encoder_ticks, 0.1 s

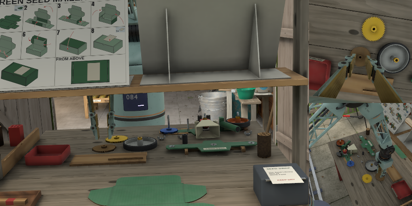R joints 6 47 110 0 22 -7, 757 -80 916, 1 0 -100, 0 100 0, 34. Torso joints 231. Camera 2398 171 1363, -98 -3 -21, -2 100 -5
2119,2581,3303,2048,2302,1974,34,231

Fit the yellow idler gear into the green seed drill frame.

2115,2544,3328,2048,2319,1978,34,231
